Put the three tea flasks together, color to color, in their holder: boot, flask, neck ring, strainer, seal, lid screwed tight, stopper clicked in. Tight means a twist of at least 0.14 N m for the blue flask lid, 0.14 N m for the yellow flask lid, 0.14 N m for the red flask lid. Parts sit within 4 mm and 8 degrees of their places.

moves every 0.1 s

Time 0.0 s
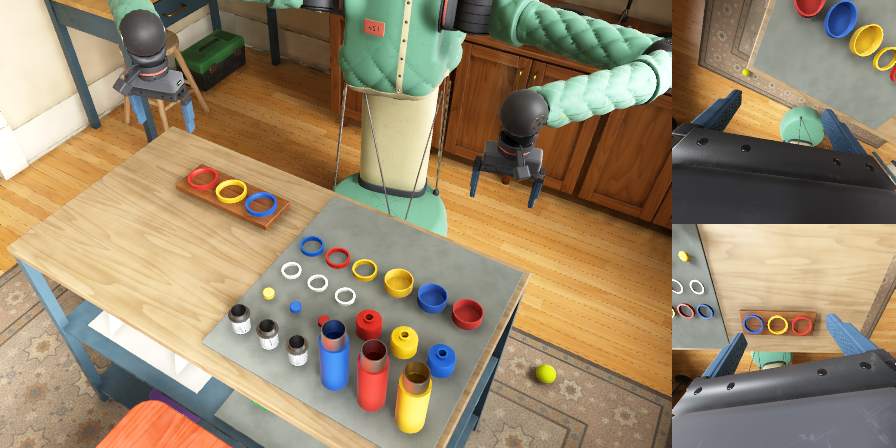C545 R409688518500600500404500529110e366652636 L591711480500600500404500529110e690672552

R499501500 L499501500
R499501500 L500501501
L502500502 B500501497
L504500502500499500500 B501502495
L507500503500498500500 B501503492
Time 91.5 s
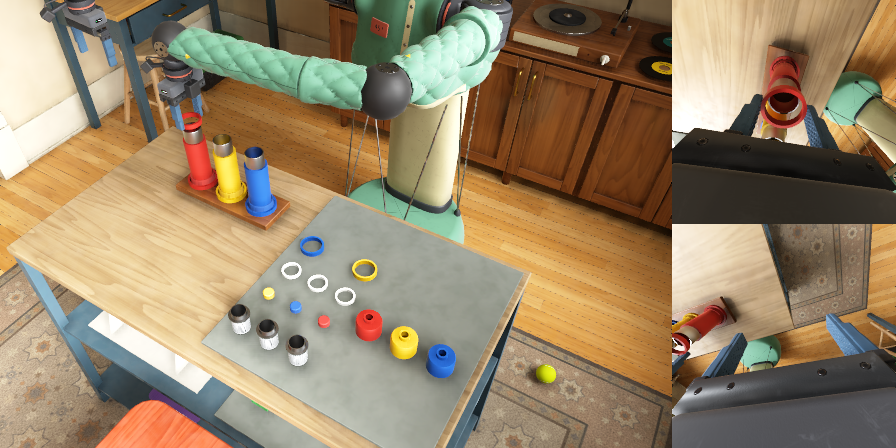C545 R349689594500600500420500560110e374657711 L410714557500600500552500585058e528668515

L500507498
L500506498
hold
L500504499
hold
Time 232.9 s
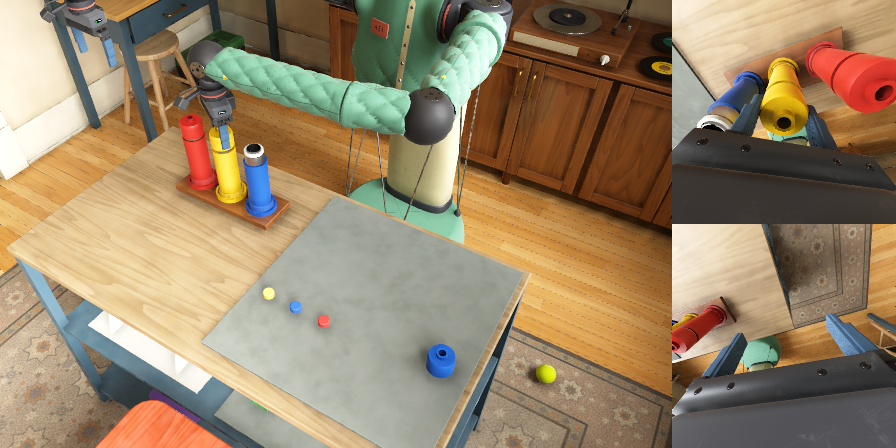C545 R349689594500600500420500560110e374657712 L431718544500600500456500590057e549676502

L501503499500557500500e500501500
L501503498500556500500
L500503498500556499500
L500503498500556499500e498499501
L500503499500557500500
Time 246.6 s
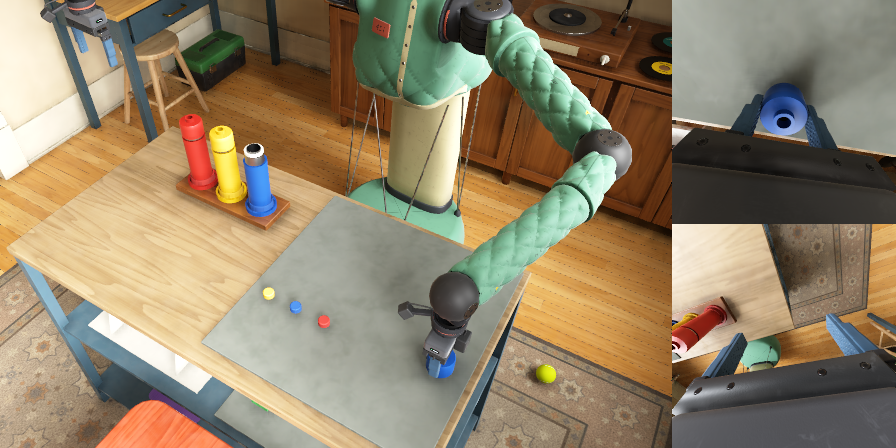C545 R349689593500600500420500560110e374657712 L556762413500600500552500585056e645698498

L499496500500493500500
L498490501500486500500
L492481508500483500500
L484475516500483500500
L475471527500482500500e507487501
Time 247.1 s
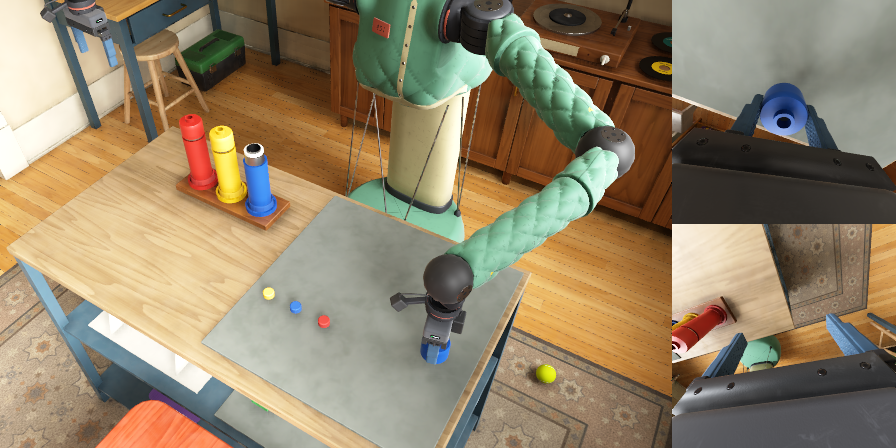C545 R349689593500600500420500560110e374657712 L552753418500600500529500596056e645696498

L470473534501482500500e504487500
L466475538501482500500e504489501
L464478540501483500500e499490499
L465481539501483500500
L464481541501482500500
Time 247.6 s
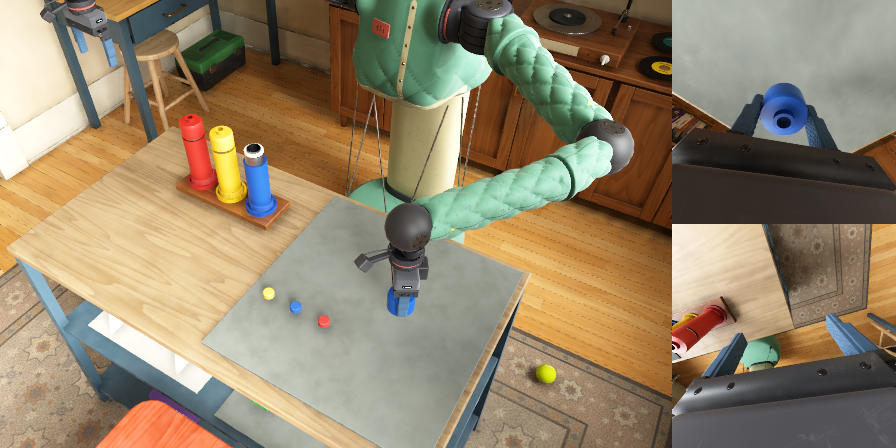C545 R349689593500600500420500560110e374657712 L534740438500600500497500600056e643692497

L464482541500482500500
L463482541500482500500
L464483540501483500500e486490496
L463482541501483500500e485488496
L464482541501482500500
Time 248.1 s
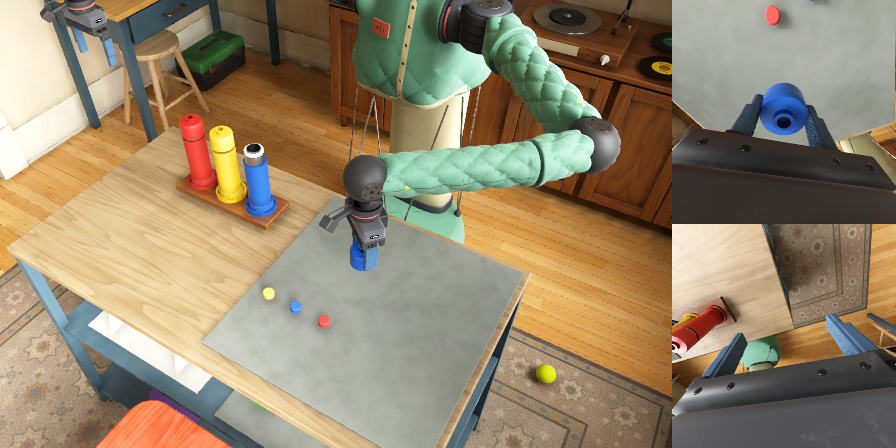C545 R349689593500600500420500560110e374657712 L515730460500600500465500594056e634688494

L465484540501482500500
L465483539500483500500
L463482541500483500500e475490495
L464482540501482500500e473488496
L464481541501482500500e471487497
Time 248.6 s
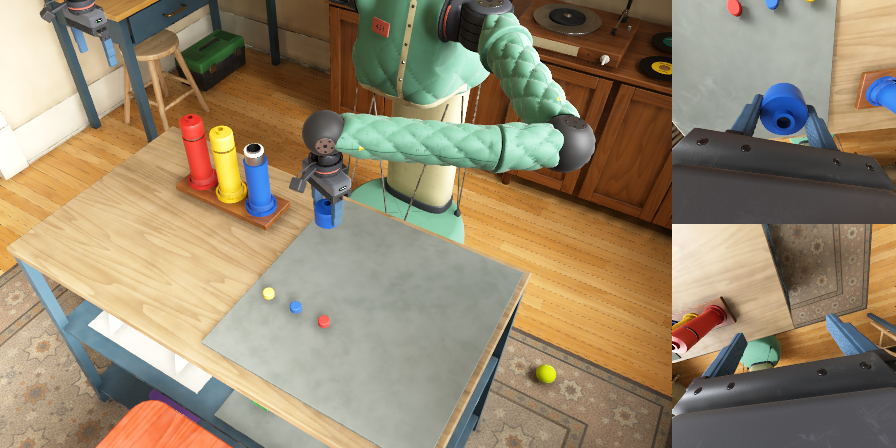C545 R349689593500600500420500560110e374657712 L496720481500600500437500578056e620685492

L466483538500483500500e473486498
L466483539500483500500
L465480540501482500500
L465480539501482501500
L466482539501482501500
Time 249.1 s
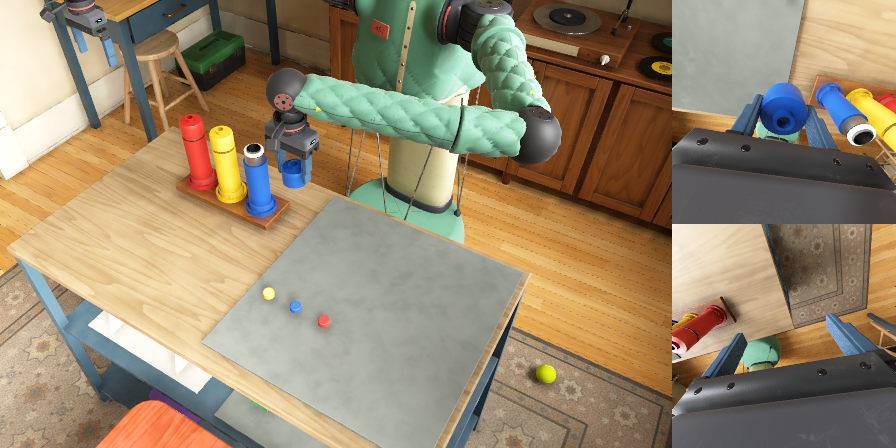C545 R349689594500600500420500560110e374658712 L477709502500600500416500554056e601680491

L465481539500482500500e463482503
L465482539500483500500e460479505
L464485539500483500500
L467493538501483500500
L469497534501482500500
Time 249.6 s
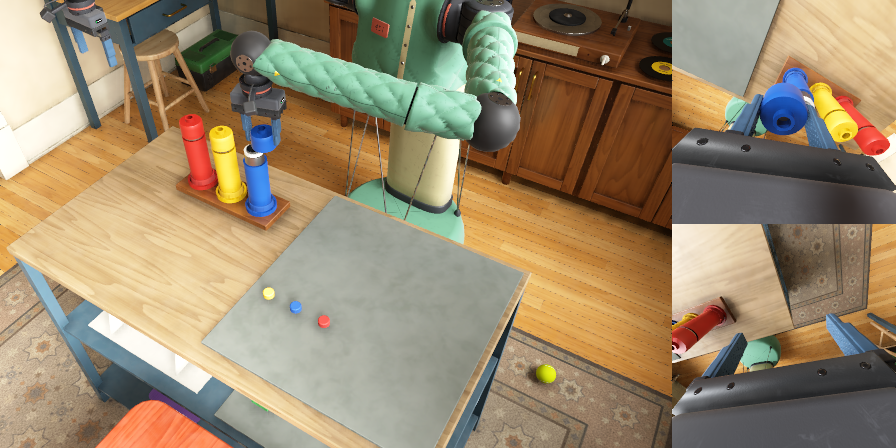C545 R348689594500600500420500560110e374657712 L459701523500600500403500525056e580673493

L476505526500482501500
R501501498 L483511518500482501500
L491514510500483501500
L495514506500483500500e493498502
L498511502500483500500e498496501
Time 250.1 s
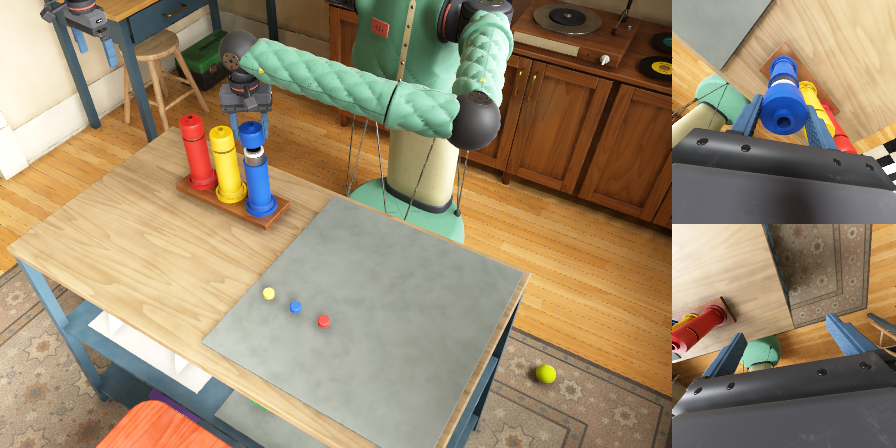C545 R349689593500600500420500560110e374657712 L452706531500600500400500493056e571674495

L499509500501482500500e501497500
L499507498501482500500e501497500
L500506498500482500500
L500505499500482500500
L500504499500482500500
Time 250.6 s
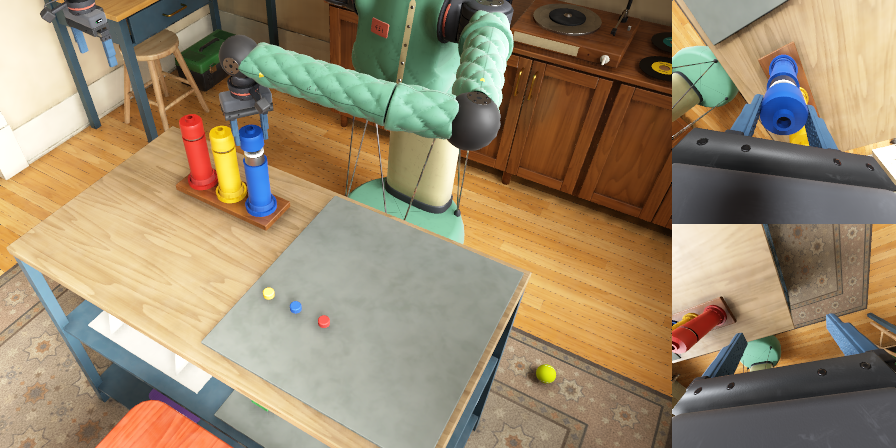C545 R349689594500600500420500560110e374657712 L452709531500600500408500461056e571674495

L500503498500476500500
L500502498500468500500
L500501498500464500500e500490501
L500501499500467500500
L500501499500479500500
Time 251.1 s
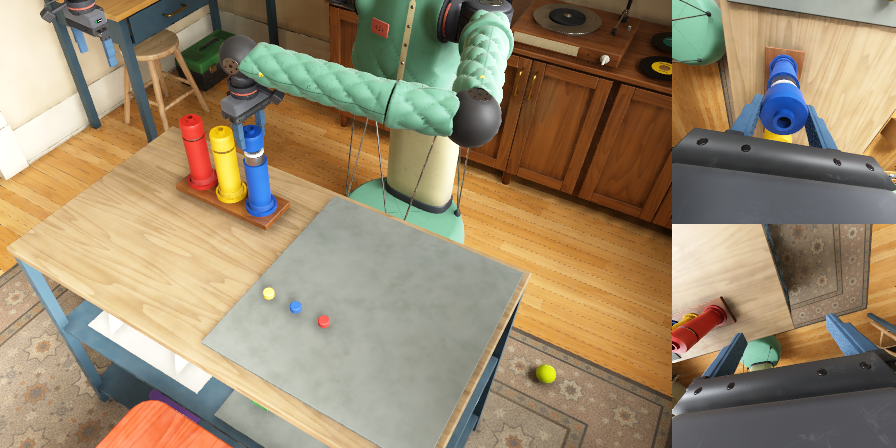C545 R349689594500600500420500560110e374657712 L452709531500600500442500419056e571672495

hold
hold
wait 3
L501502498
hold
L501502498
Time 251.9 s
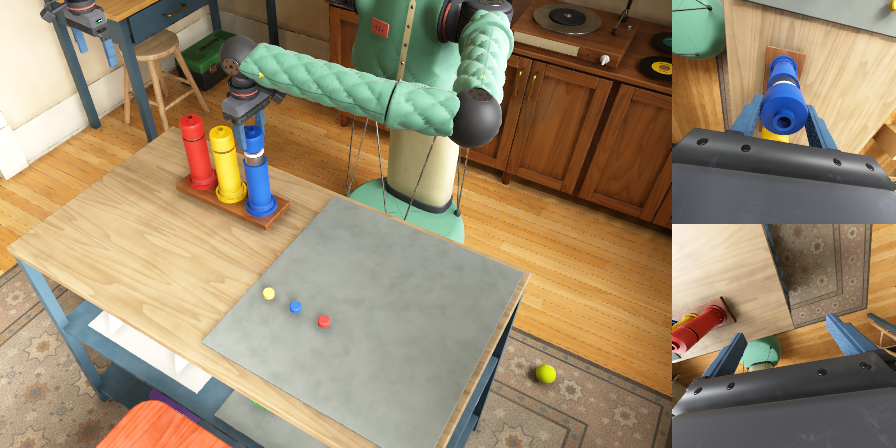C545 R349689594500600500420500560110e374657712 L452709531500600500444500417056e571672495

hold
L500501499500499500500
hold
L501503498
L501505498
L501508498
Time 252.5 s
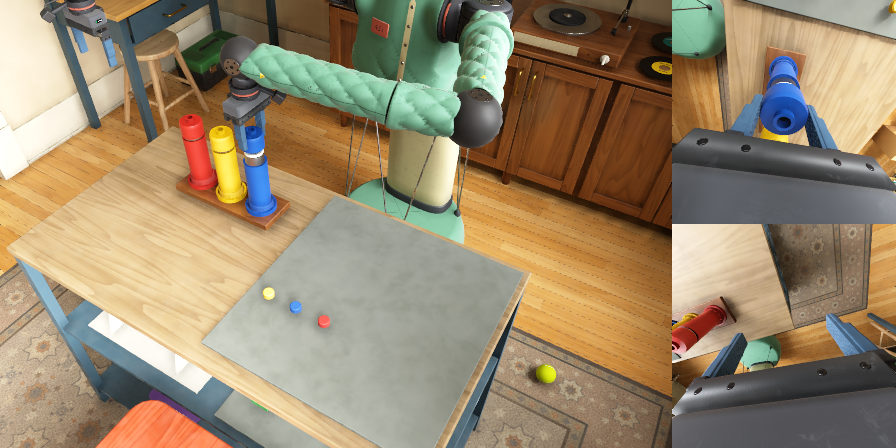C545 R349689594500600500420500560110e374657712 L453710531500600500445500417056e571672495

L500511499
L500516499
L500519498
L500517498
L500512498
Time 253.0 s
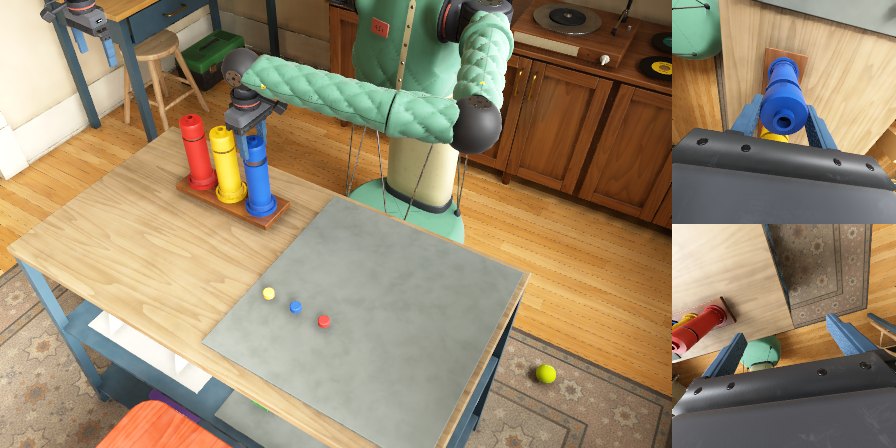C545 R349689594500600500420500560110e374657712 L453716531500600500445500417056e572676495

L500507499
hold
hold
hold
L500505498501523500500e501497500
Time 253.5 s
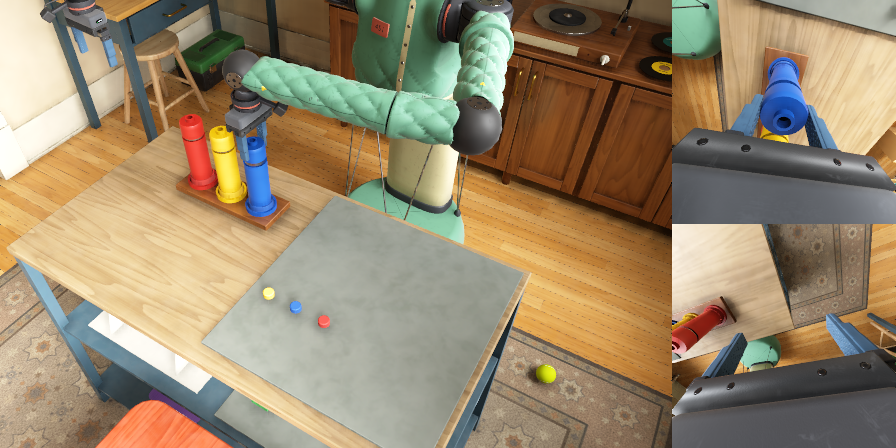C545 R349689594500600500420500560110e374657712 L453717531500600500443500418056e572677495

L500505498500546500500e500500500
L500505499500557500500e500501500
L500504499500557500500e500501500
L500504499500559500500e500501500
L500504498500558500500e500501500
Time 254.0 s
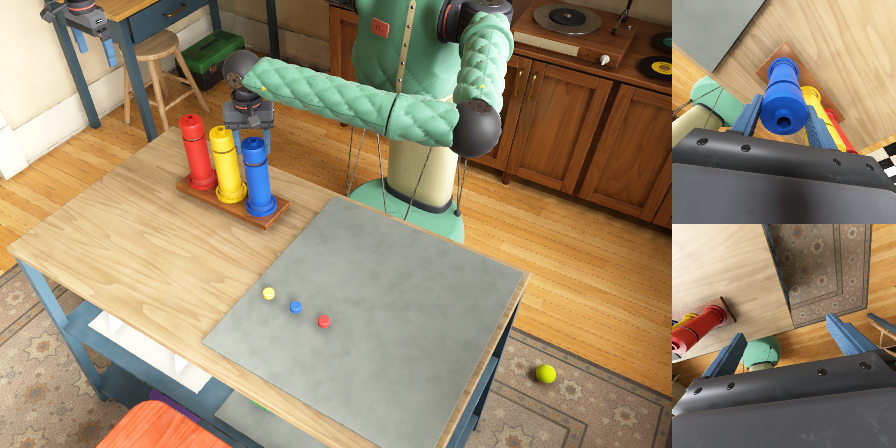C545 R349689593500600500420500560110e374657712 L453717531500600500400500505056e572678494

L500504499500558500500e500501500
L501504499500558500500e500501500
L501504499500558499500e499503500
L501504498500558499500e499503500
L500504498500558499500e500499500
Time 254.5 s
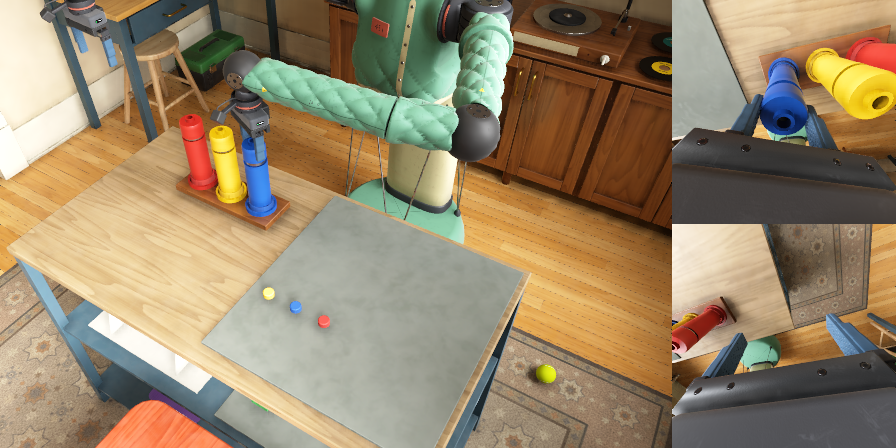C545 R349689593500600500420500560110e374657712 L453717531499600500454500589056e572681494

L500504498500558499500
L501504499499558499500
L501503498499557500500e500499500
L501503498500558500500
L500503498500558499500
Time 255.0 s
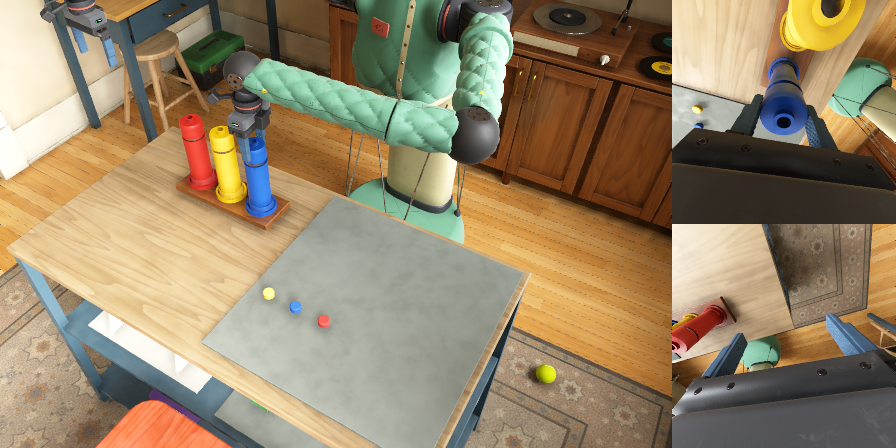C545 R349689593500600500420500560110e374657712 L453717531499600501553500585056e572682494

L500503498499558500500e497497501
L500503498499558500500
L501503498499558500500
L500503498499557500500e500497500
L500503498499558500500
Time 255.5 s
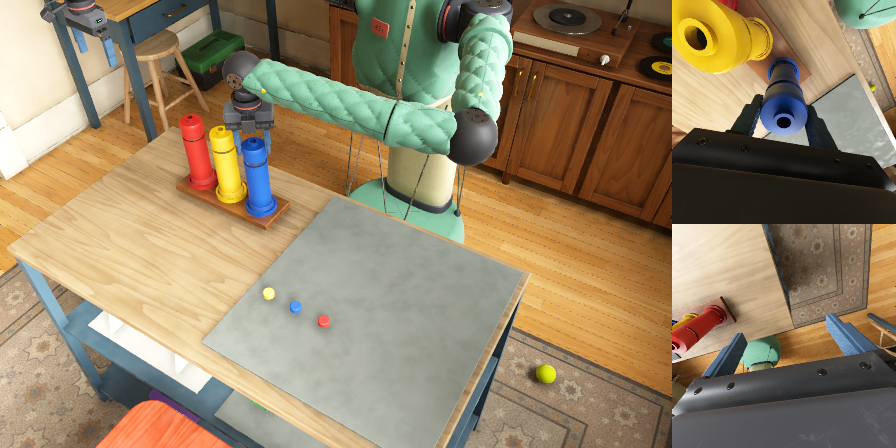C545 R349689593500600500420500560110e374657712 L453718531500600501600500498056e571683494

L500503498499557500500
L500503498499558501500
L500502498500558501500e500499500
L500502498500558500500
Re501499507 L500502498500557500500e500496500
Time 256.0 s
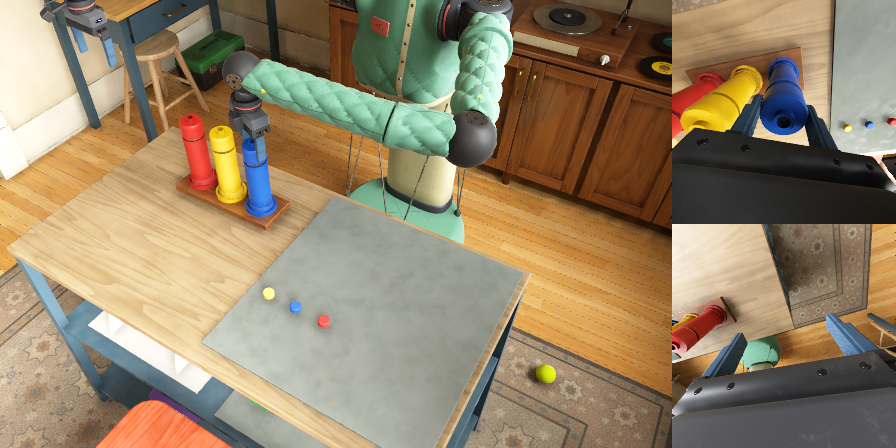C545 R349689593500600500420500560110e374656712 L453718531501600500548500412056e571685494

L500502498500558501500
L500502498500553501510
L499502499500534500500
L499502499500514500500
hold
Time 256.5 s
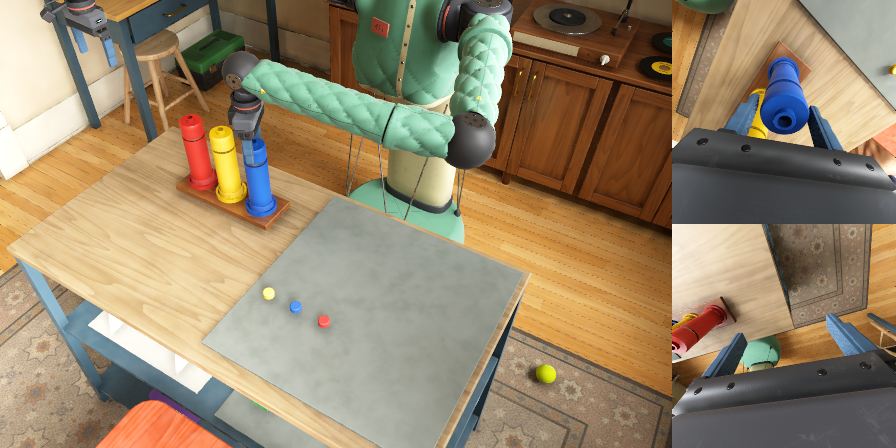C545 R349689593500600500420500560110e374656712 L453718531500600500488500401066e570686495

L501502498500496501500
L501502498500476500500e501493500
L500502498501456500500
L499501499501445500500
Re501500507 L500502499500442500500e501494500
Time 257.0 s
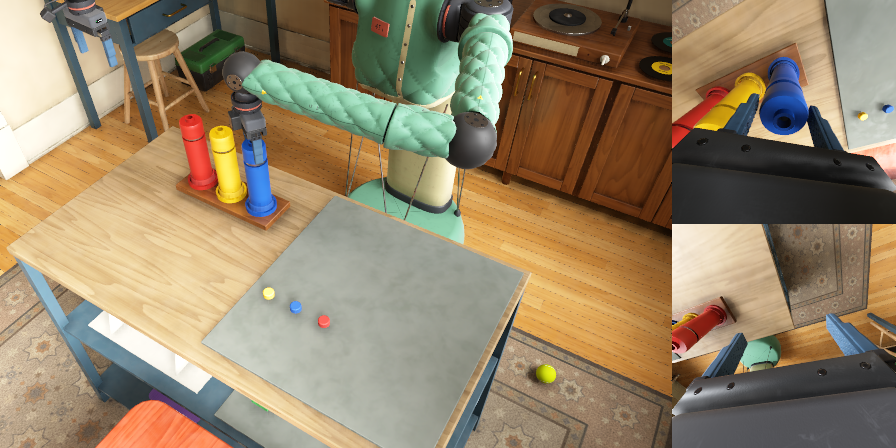C545 R349689594500600500420500560110e374656712 L453718531500600500539500408066e571685494

L500501499500442500500
L500501499500442500500
L500502499500444500500e500494500
Re500504506 L500502498500443500500
L500501498500442500500e501491500
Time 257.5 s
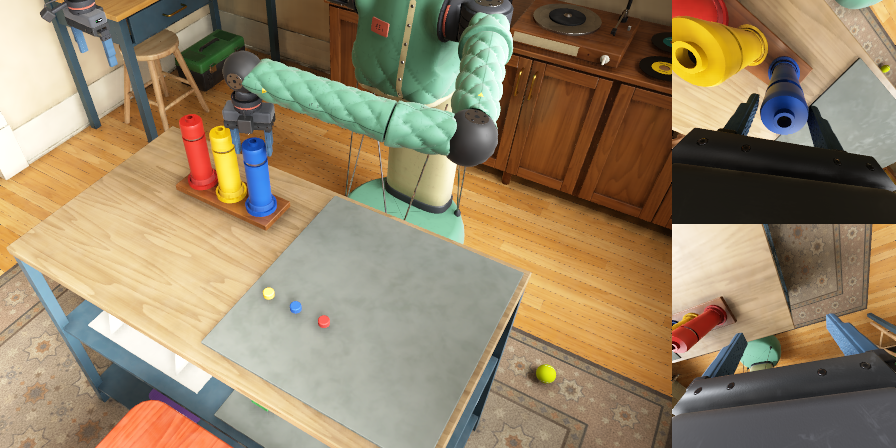C545 R349689594500600500420500560110e374656712 L453718531500600500600500498066e571684494

L500503499500443500500
L500501499500443500500
L500501499501443500500e500495500
L500502498501443500500
L500502498500441500500e501491500
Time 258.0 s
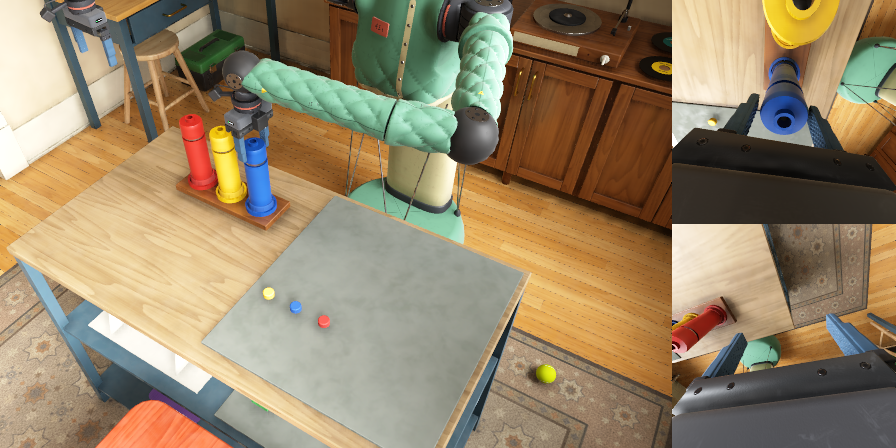C545 R349689594500600500420500560110e374657712 L453718531500600500553500585066e571682494

L501503498500443500500
L500501499500442500500
L500501499500443500500
L500502499500442500500e501491500
L500502498501442500500
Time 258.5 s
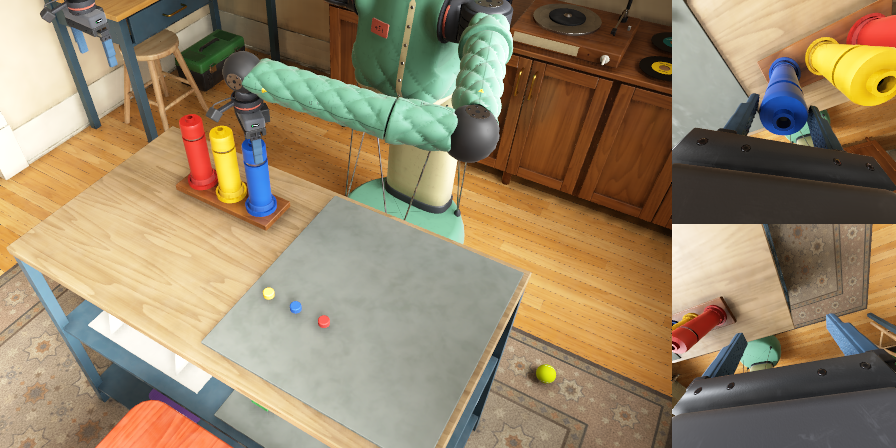C545 R349689593500600500420500560110e374657712 L453718531500600499454500589066e571681494

L500501498501442500500
L500502499500442500500
L500502499500443500500e502490500
L500502499500443500500
L500501498500443500500
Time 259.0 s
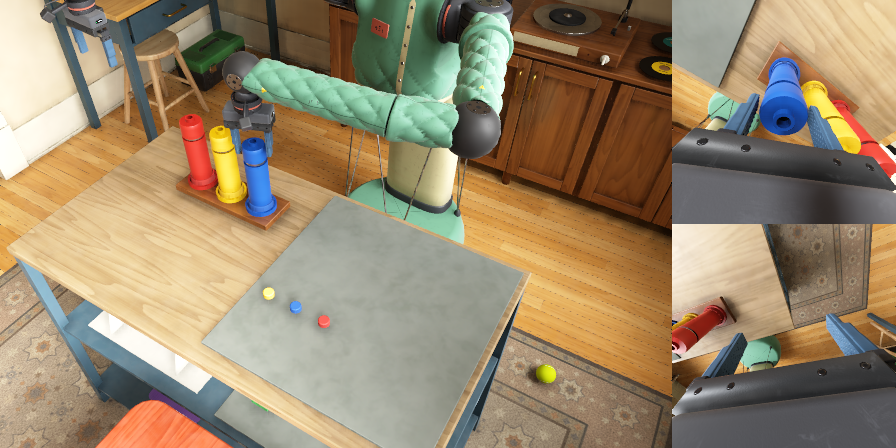C545 R349689593500600500420500560110e374657712 L453718531500600500401500516066e572679494

L500501499500443500500
L500502498500443501500e502492500
L500502498500442501500
L500501498500447500500
L500501499501466500500
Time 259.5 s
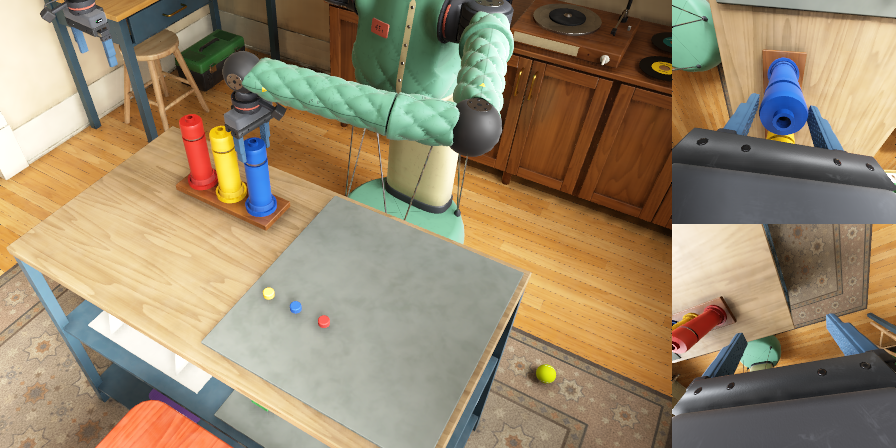C545 R349689593500600500420500560110e374657712 L453718531500600500440500420066e572677494

L500502499500486500500
hold
L500502499500500500478
hold
hold
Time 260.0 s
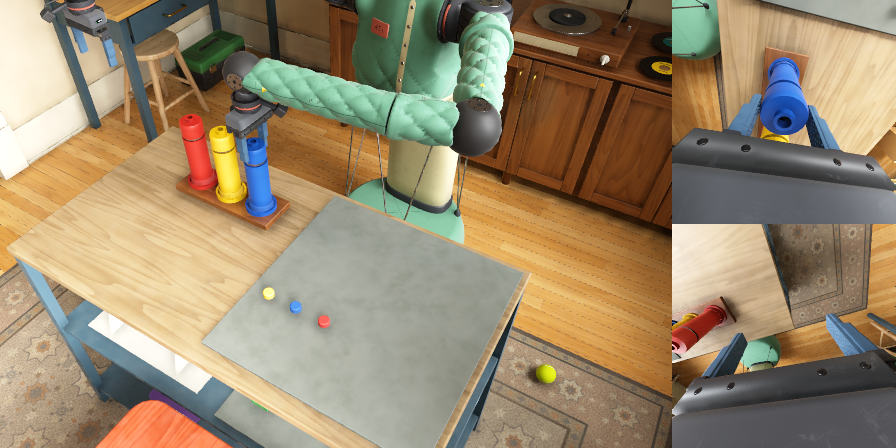C545 R349689594500600500420500560110e374657712 L453718531500600500444500417058e572677494

hold
hold
hold
L500503498500508500500
L500504498500518500500e501496500
L500504498500534500500e501496500
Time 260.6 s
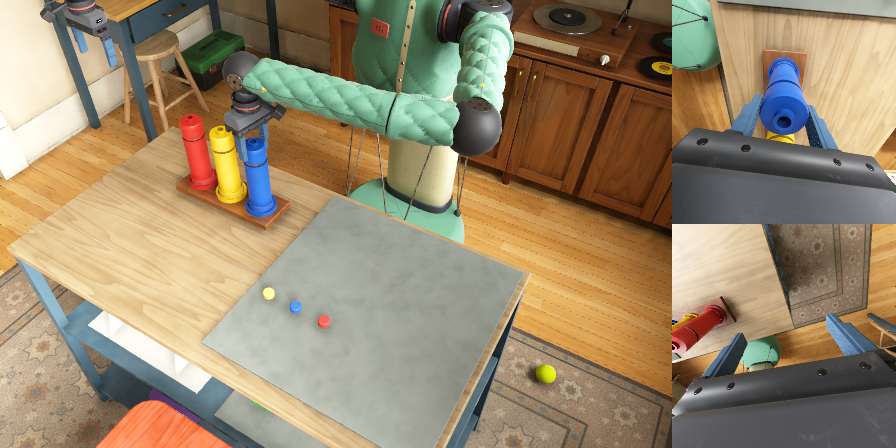C545 R349689594500600500420500560110e374657712 L453718531500600500431500428057e572677494

L500504498500548500500
L500504498500555500500
L500504498500555500500e500500500
L500504499500557500500e500499500
L500504499500557500500
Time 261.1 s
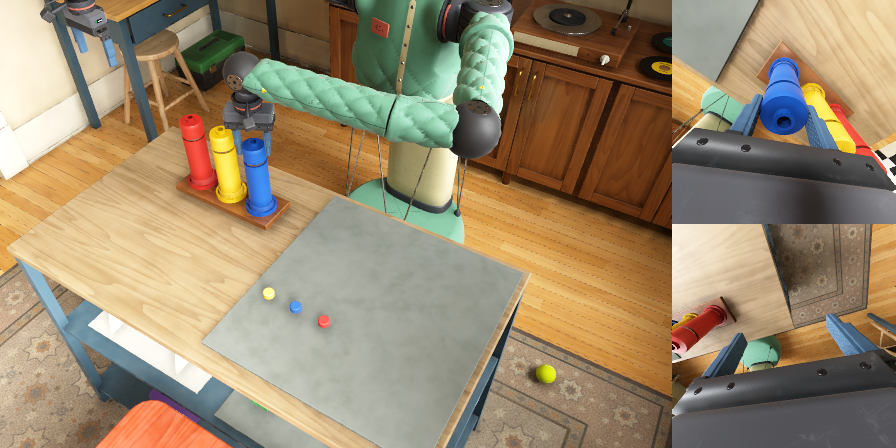C545 R349689593500600500420500560110e374657712 L453718531500600500402500518057e572679494

L500504498500556500500
L500504498500556500500e500500500
L500504498500557500500e500500500
L500504499500556500500e500500500
L500503499500557500500
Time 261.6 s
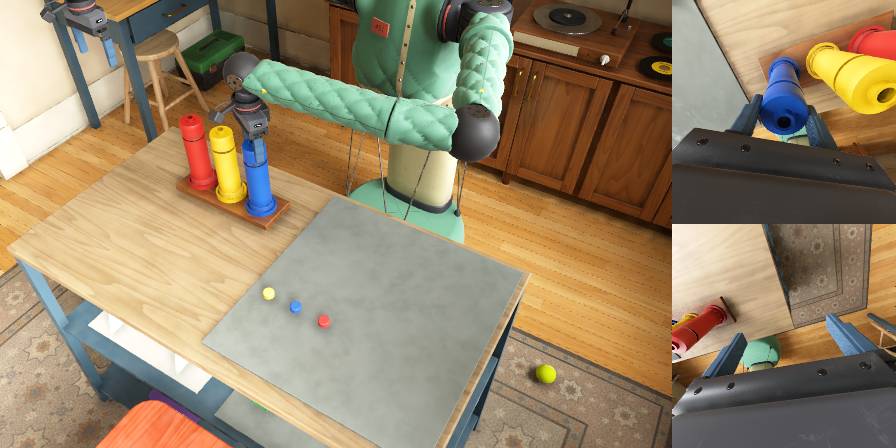C545 R349689594500600500420500560110e374657712 L453718531500600500462500592057e572681494

L500503498500556500500
L500503498500557500500e500500500
L500503499500557500500
L500503499500558500500e500498500
L500503499500556500500
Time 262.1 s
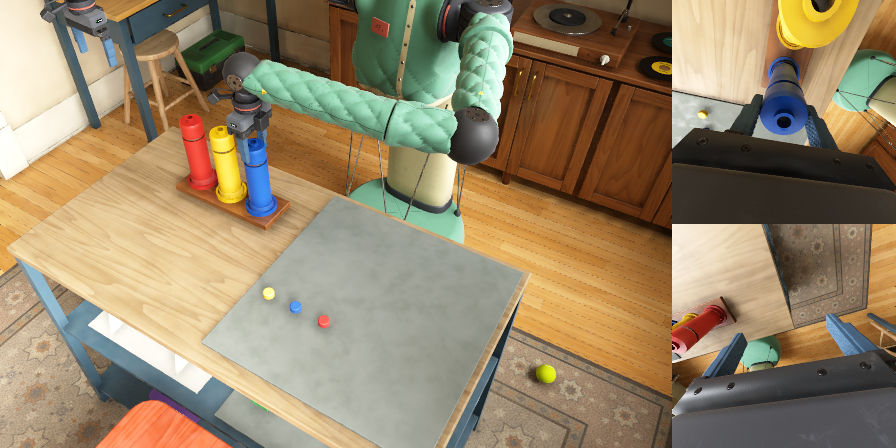C545 R349689594500600500420500560110e374657712 L453718531500600500559500581057e571683494

L500503498500555500500e500499500
L500503498500556500500
L500503499500557500500e500499500
L500503499500557500500
L500502499500555500500e500498500
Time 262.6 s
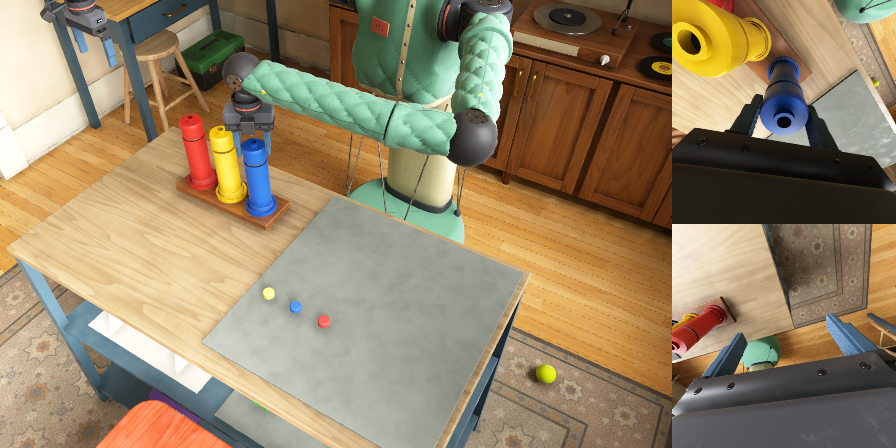C545 R349689594500600500420500560110e374657712 L453719531500600500600500492057e571684494

L500502498500556500500
Re502500508 L500502498500555500500e501497500
L500502499500555500500
L500502499500557500500
L500502499500557500500e500498500
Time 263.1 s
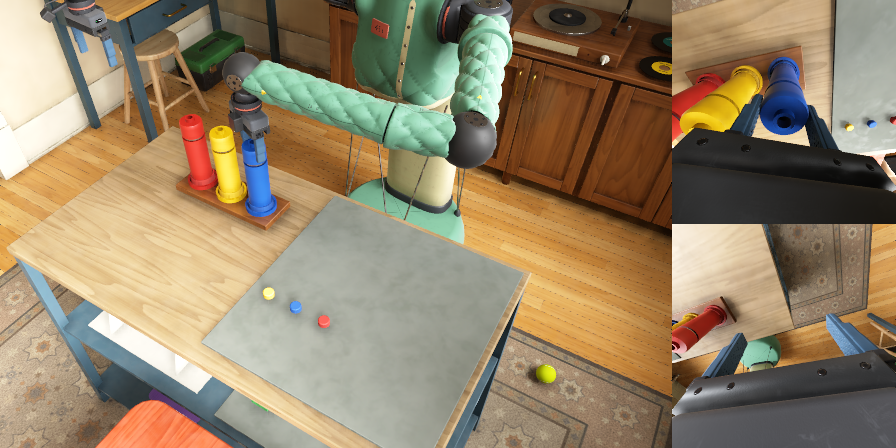C545 R349689593500600500420500560110e374657712 L453719531500600500547500412057e571685494

L500502498500557500500
L501502498500553500510
L500502498500534500509e500497500
L500502498500513500500
hold
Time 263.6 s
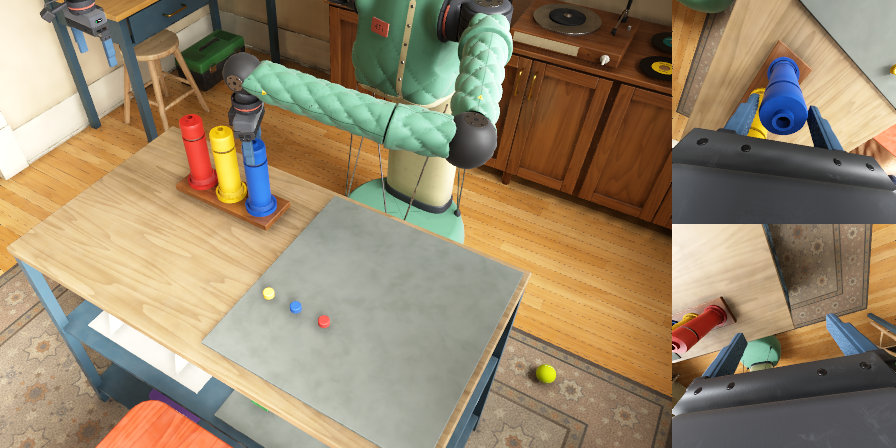C545 R349689593500600500420500560110e374656712 L453719531500600500488500401066e571685494

L500502499500496500500
L500501499500477500500
L500501499500456500500e500495500
Re501502508 L500502498500446500500
L500502498500443500500e500494500
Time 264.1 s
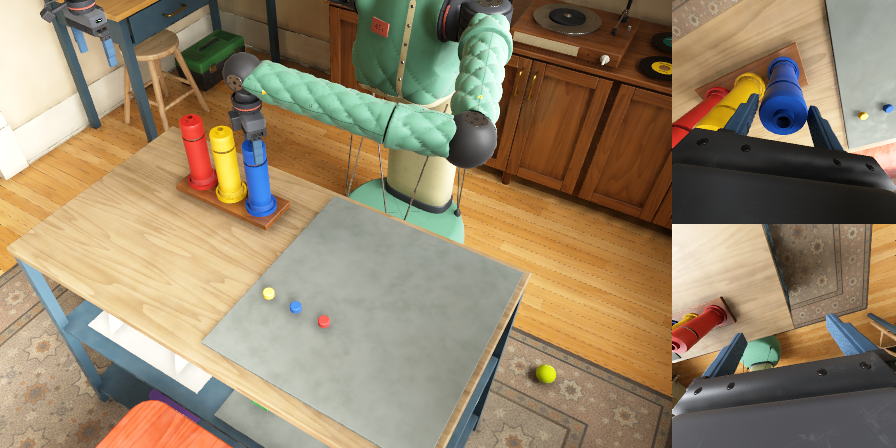C545 R349689594500600500420500560110e374656712 L453719531500600500548500412066e571685494

L500502499500443500500
L500501499500444500500e500493500
L501503499501444500500
Re502500508 L500502498500444500500e501493500
L500502498500444500500
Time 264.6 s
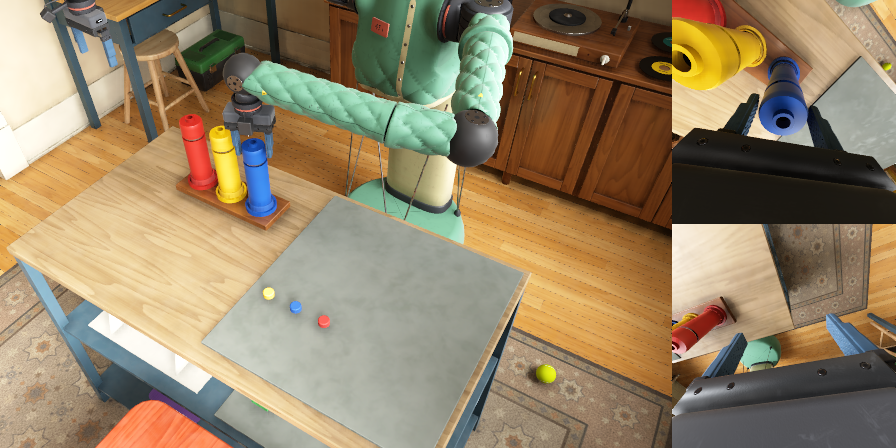C545 R349689594500600500420500560110e374656712 L453719531500600500600500495066e571684494

L500501499500444500500
L500501499501443500500e501493500
L500502499501446500500
L500501498500465500500
hold
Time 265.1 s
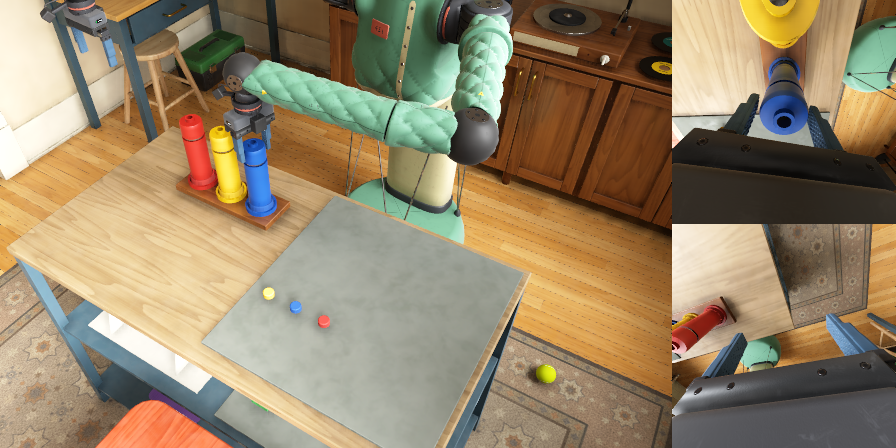C545 R349689594500600500420500560110e374656712 L453719531500600500572500570066e571683494

hold
L500502499500500500478
hold
hold
hold
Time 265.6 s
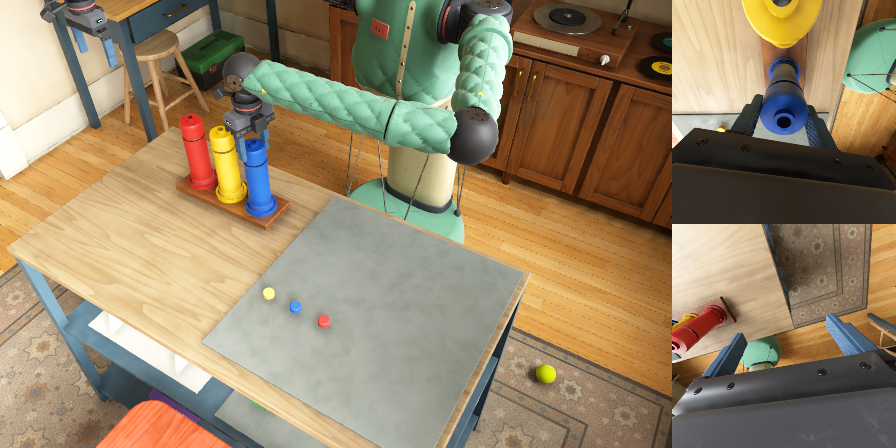C545 R349689593500600500420500560110e374656712 L453719531500600500572500570056e571683494

L500503498500502500500
L500507498500508500500
L500511498500516500500
L500512498500528500500
L500512498500538500500e500501500
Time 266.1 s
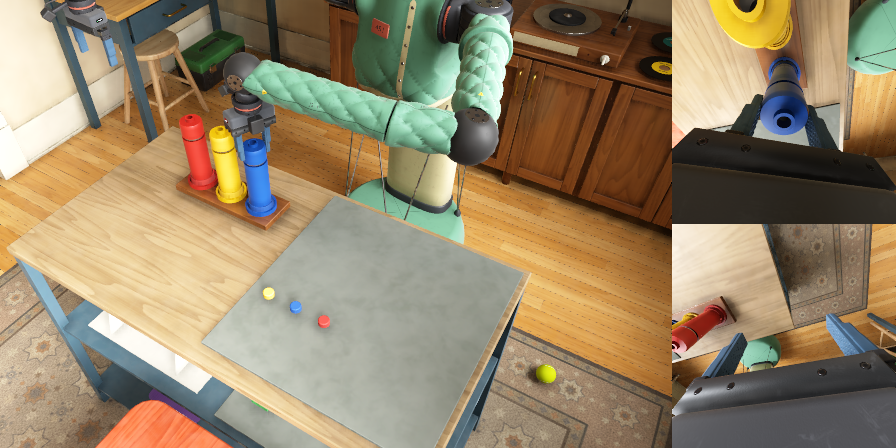C545 R349689594500600500420500560110e374656712 L453719531500600500589501546056e571684494

Re500503508 L500512498500537500500e501500499
L500512498500533500500e500502500
L500512498500529500500e500504500
L500512498500529500500e500502500
L501512498500528500500e502502499
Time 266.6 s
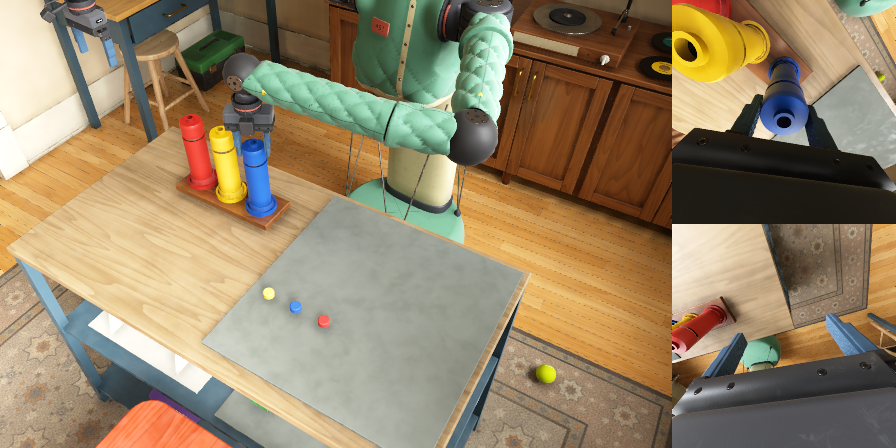C545 R349689594500600500420500560110e374657711 L453719531500600500600500491056e571684494

L501512498500527500500e502500500
L501512498500528500500
L500512499500529499500
L500512499500529499500
L501512498500527500500
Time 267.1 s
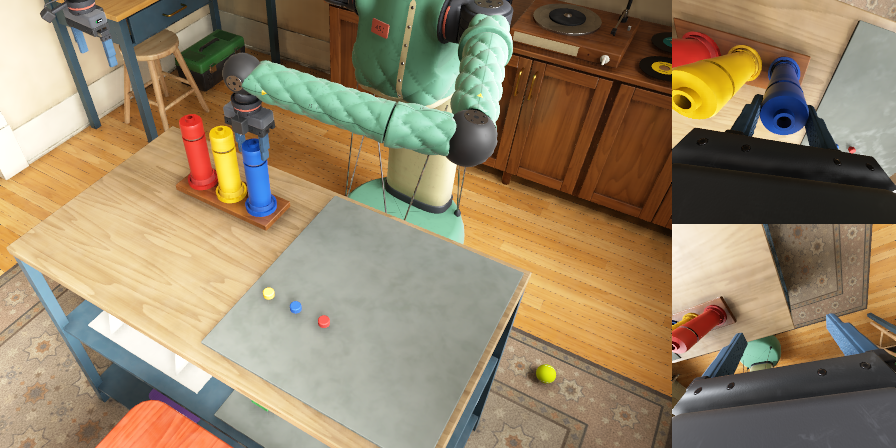C545 R349689593500600500420500560110e374657711 L452719531500600500584500445056e571684494

L501512498500521500500
L500502498500496500500
hold
hold
hold
